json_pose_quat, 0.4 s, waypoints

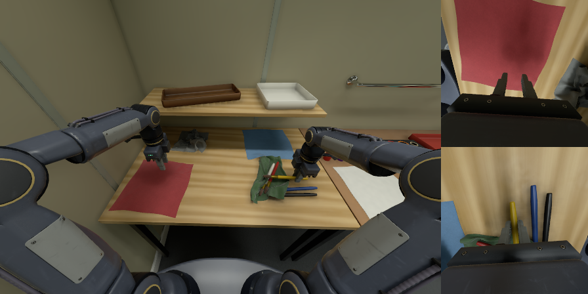R 439 -331 24, 0 0 -100, -100 0 0, 14. L 459 233 91, 0 0 -100, 100 0 0, 30. Base. Head 0 42. Camera 56 0 549, 74 0 -67, 0 -100 0
{"right": {"position": [0.439, -0.331, 0.024], "rotation": [0.000, 0.706, -0.708, -0.001], "gripper": 0.014}, "left": {"position": [0.459, 0.233, 0.091], "rotation": [0.000, 0.706, 0.708, -0.001], "gripper": 0.030}, "base": [0.000, 0.000, 0.000], "head": [-0.001, 0.735]}

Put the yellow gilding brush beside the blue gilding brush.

{"right": {"position": [0.441, -0.406, 0.033], "rotation": [0.005, 0.706, -0.708, 0.006], "gripper": 0.010}, "left": {"rotation": [0.000, 0.706, 0.708, -0.002]}, "head": [-0.001, 0.736]}
